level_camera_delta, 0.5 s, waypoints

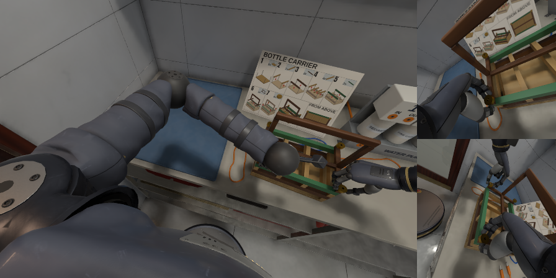R 429 508 164, 1 100 -1, -80 1 60, 18, tips 15 30 124, 24 63 125, 6 62 125, -10 40 64, -21 40 57. L 185 508 268, 0 100 0, -12 0 -99, 20, tips 15 -27 124, 24 -63 125, 6 -62 125, -10 -40 66, -21 -39 60. Base. Head 25 55. Camera 643, 0 82 57, 100 0 0

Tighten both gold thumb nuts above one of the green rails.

R500500498500578499485t501508498i499495499m500497499r500500494l500500497 L500500500500578500483t500493499i499505499m499503498r500500494l501499495 B500500500 E501499
